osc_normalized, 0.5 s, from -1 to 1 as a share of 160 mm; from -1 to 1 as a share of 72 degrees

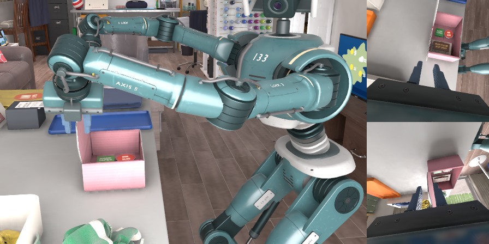R 567 -189 198, 11 57 -82, -99 11 -6, 28. L 608 205 199, -1 -58 -81, -99 12 -7, 28. Base. Camera 599 1063 485, -24 -92 -32, -97 25 0

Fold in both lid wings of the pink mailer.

[0.030, 0.121, -0.191, -0.001, -0.010, -0.001, 0.55, 0.013, -0.100, -0.197, 0.004, -0.006, 0.006, 0.54, 0.000, 0.000, 0.000]
